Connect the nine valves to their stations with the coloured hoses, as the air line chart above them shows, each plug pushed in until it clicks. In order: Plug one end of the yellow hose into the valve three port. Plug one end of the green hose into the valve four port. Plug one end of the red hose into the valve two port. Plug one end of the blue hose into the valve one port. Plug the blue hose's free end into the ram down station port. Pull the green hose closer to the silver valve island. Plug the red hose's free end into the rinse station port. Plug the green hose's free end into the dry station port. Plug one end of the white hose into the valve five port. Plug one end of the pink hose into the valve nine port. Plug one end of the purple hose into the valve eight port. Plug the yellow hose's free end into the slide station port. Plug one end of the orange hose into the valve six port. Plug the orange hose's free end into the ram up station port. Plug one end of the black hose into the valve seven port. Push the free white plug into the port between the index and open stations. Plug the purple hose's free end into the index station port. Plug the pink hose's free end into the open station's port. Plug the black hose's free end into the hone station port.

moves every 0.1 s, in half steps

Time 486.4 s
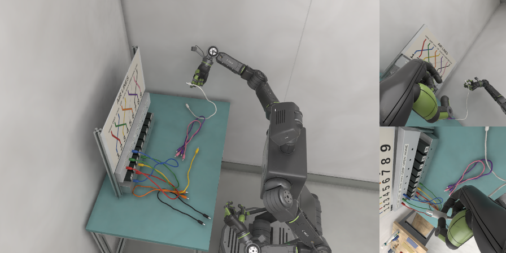C550 R496846608458511410479595521002t518534606i519557608m507545563r490543556l478542551e586843613 L544875446510490599587549496017t517475606i517431608m506456575r490460566l479461559e633894398

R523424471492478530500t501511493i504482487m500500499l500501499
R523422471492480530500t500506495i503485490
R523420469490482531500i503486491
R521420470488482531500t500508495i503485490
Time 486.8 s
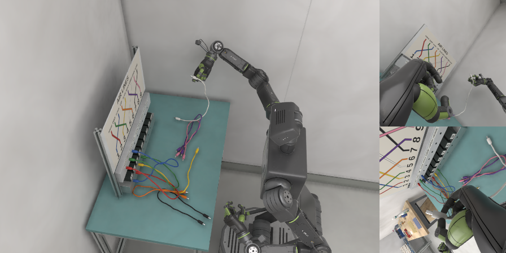C550 R502826601473494404453588508002t517533607i519556608m507545562r490543555l478543550e588842614 L544875446510490599587549496017t517475606i517431608m506456575r490460566l479461559e633894398

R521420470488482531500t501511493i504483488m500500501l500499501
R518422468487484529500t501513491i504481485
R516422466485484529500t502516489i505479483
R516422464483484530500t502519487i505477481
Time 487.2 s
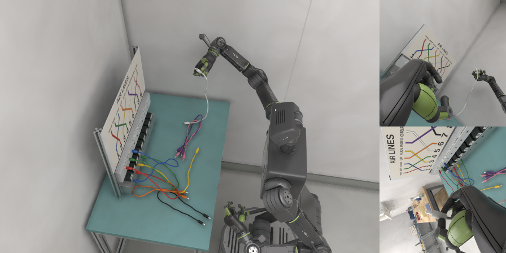C550 R506809594488479403434575492002t517533607i519556608m507545563r490543555l478542551e587842614 L544875446510490599587549496017t517475606i517431608m506456575r490460566l479461559e633894398

R514424465483484528500t503521486i506475479
R512428465483486526500
R510434468482488522500
R508444470485488519500
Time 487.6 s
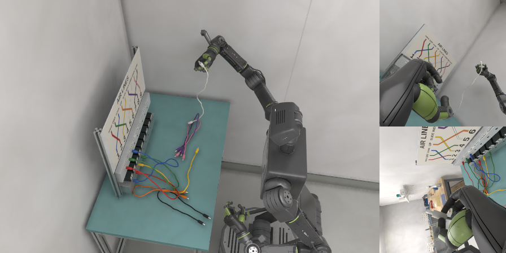C550 R509794587503466406423560477002t518534607i519556608m507545563r490543555l478542551e583842613 L544875446510490599587549496017t517475606i517431608m506456575r490460566l479461559e633894398

R507450474487490517500
R504458479486492513500e489496498
R503468483490494510500e489496498
R504474487493496507500e491498498
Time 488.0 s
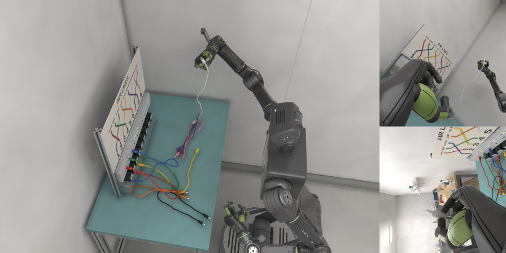C550 R511786584511460409420551468002t518534607i519556608m507545563r490543555l478542551e580842612 L544875446510490599587549496017t517475606i517431608m506456575r490460566l479461559e634894398

R502484491494498503500
hold
hold
hold
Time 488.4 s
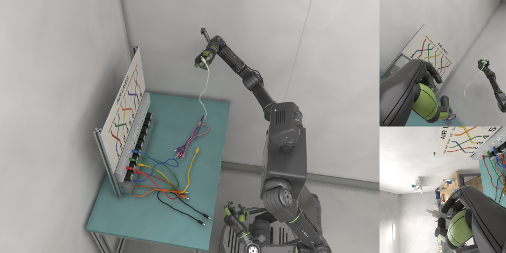C550 R511784583512458410419548466002t518534607i518556608m507545563r490543555l478542551e580842611 L544875446510490599587549496017t517475606i517431608m506456575r490460566l479461559e634894398

R499498496
hold
R498500492
hold
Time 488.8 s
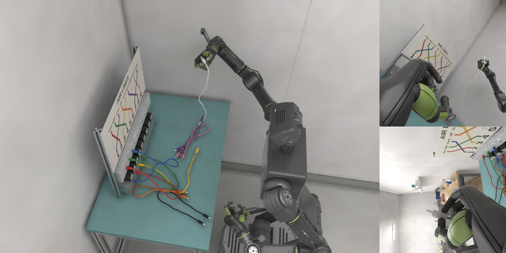C550 R511784583512458410419549466002t518534607i519556608m507545563r490543555l478542551e580842611 L544875446510490599587549496017t517475606i517431608m506456575r490460566l479461559e634894398

R499498496
hold
hold
hold
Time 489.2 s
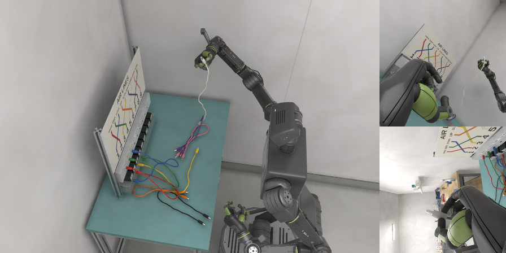C550 R511784583512458410419549466002t518534607i519556608m507545563r490543555l478542551e580842611 L544875446510490599587549496017t517475606i517431608m506456575r490460566l479461559e634894398

hold
hold
hold
hold
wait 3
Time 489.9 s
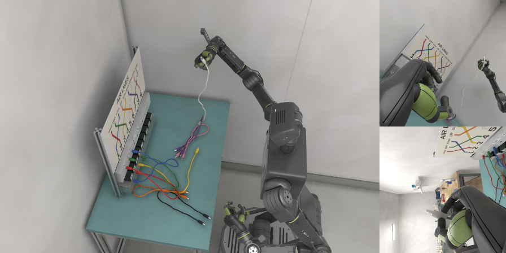C550 R511784583512458410419549466002t518534607i519556608m507545563r490543555l478542551e580842611 L544875446510490599587549496017t517475606i517431608m506456575r490460566l479461559e634894398

R498492500498502502500
R499486504497504505500
R500480508495506505500
R498476513493508505500
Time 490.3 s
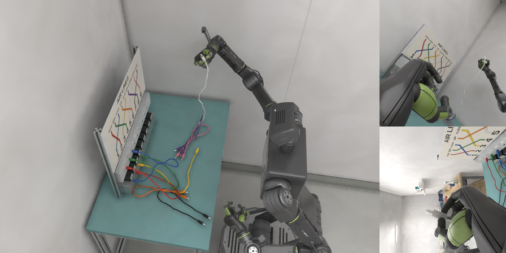C550 R510781584511455411417545468002t518534607i519556608m507545563r490543555l478542551e580842611 L544875446510490599587549496017t517475606i517431608m506456575r490460566l479461559e634894398

R497470517491510508500
R498466521490510510500
R498462523490510512500
R498458521490510514500
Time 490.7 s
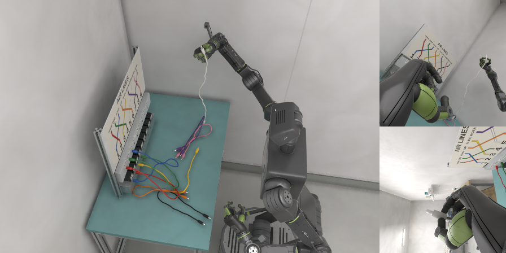C550 R510774590508450414411536471002t518534607i519556608m507545563r490543555l478542551e579841611 L544875446510490599587549496017t517475606i517431608m506456575r490460566l479461559e634894398

R498456513490506514500
R500460498492504514500
R499480476498500511500
R502502455503494507500
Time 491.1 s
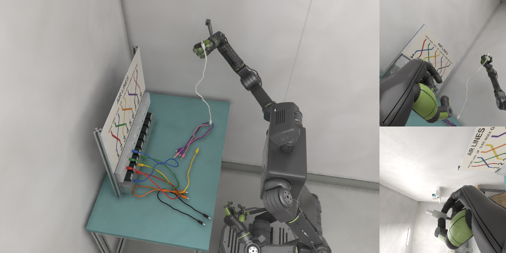C550 R510768588512448415408526471002t518534607i519556608m507545563r490543555l478542551e576840610 L544875446510490599587549496017t517475606i517431608m506456575r490460566l479461559e634894398

R500516447509490502500
R498522449513488502500
R497528452514488499500
R497532454514488499500t501517489i505478482m500500499
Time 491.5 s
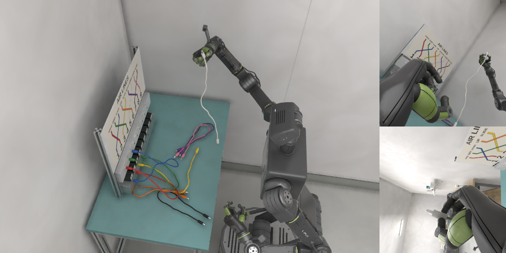C550 R510774578519456412410528466002t518533607i519556608m507545563r490543555l478542551e574842610 L544875446510490599587549496017t517475606i517431608m506456575r490460566l479461559e634894398

R498534458514488499500t500512492i504481486m500501498r499501499l500501499
R499538462514488497500t500508494i504484489
R498540466511490496500t500506495i503486490
R498540470511492496500m500500501l501500500
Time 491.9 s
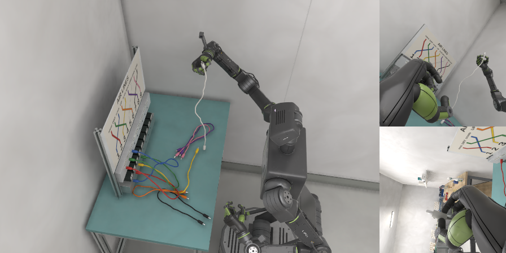C550 R509783570526463411414533461003t517533607i519556608m507546561r489544555l477543550e573845609 L544875446510490599587549496017t517475606i517431608m506456575r490460566l479461559e634894398

R497536476511492496500
R498532480509494496500m500499501r500499501l501499501
R497528484507494497500e504502501
R497524486506496497500
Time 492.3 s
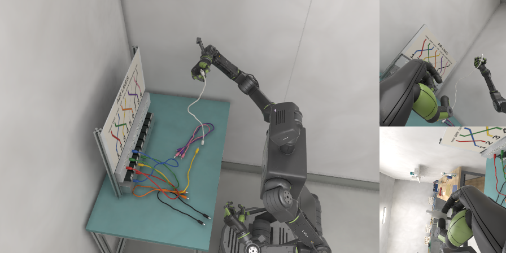C550 R509791566529468410417538459003t517533607i519556608m507545562r490543556l478542551e573846609 L544875446510490599587549496017t517475606i517431608m506456575r490460566l479461559e634894398

R500518490506496499500
R500514490
R499506494
R499500496502500498500
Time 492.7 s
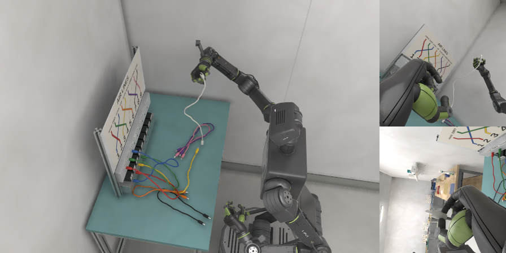C550 R509793565530470410418539459003t517533607i519556608m507545562r490543556l478542551e574847609 L544875446510490599587549496017t517475606i517431608m506456575r490460566l479461559e634894398

hold
hold
hold
hold
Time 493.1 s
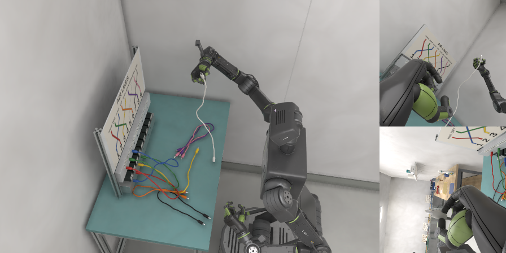C550 R509793565530470410418541459003t517533607i519556608m507545562r490543556l478542551e574847609 L544875446510490599587549496017t517475606i517431608m506456575r490460566l479461559e634894398

R502498500
hold
hold
R500496498
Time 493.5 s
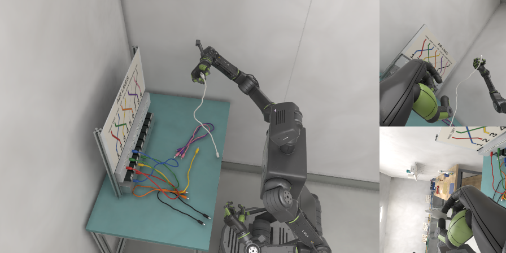C550 R509793565530470410418540459003t517533607i519556608m507545562r490543556l478542551e574847609 L544875446510490599587549496017t517475606i517431608m506456575r490460566l479461559e634894398

hold
hold
hold
hold
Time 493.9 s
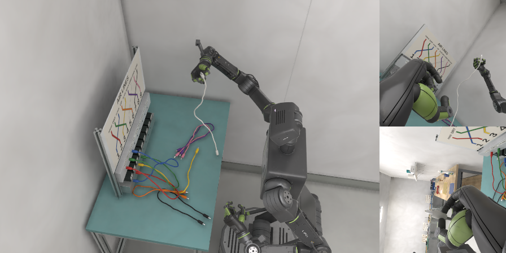C550 R509793565530470410418540459003t517533607i519556608m507545562r490543556l478542551e574847609 L544875446510490599587549496017t517475606i517431608m506456575r490460566l479461559e634894398

hold
hold
hold
B504500500
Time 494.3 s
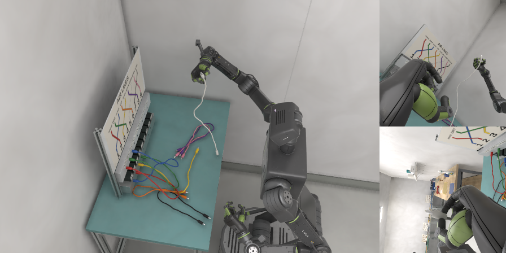C550 R509793565530470410418540459003t517533607i519556608m507545562r490543556l478542551e574847609 L544875446510490599587549496017t517475606i517431608m506456575r490460566l479461559e634894398

B515499500
B529498500
B538498500
B541498500
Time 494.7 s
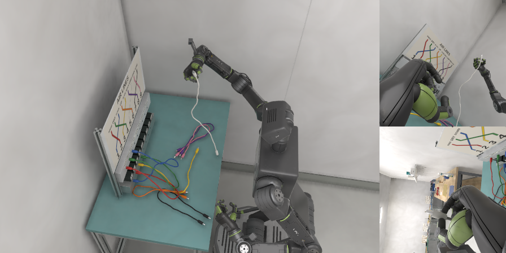C550 R497793568530470409418541459003t517533607i519556608m507545562r490543556l478542551e563847611 L532875449510490599587549496017t517475606i517431608m506456575r490460566l479461559e623894400

B534498499
B520499499
hold
hold
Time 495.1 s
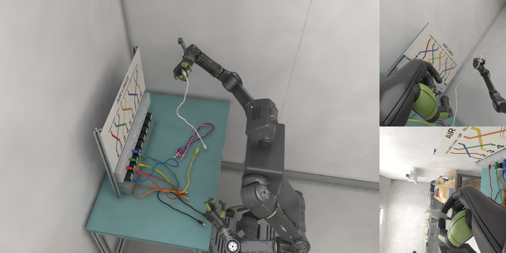C550 R489793571530470410418540459003t517533607i519556608m507545562r490543556l478542551e554847614 L524875451511490599587549495017t517475606i517431608m506456575r490460566l479461559e614893403

hold
R493502497500500500500
hold
hold
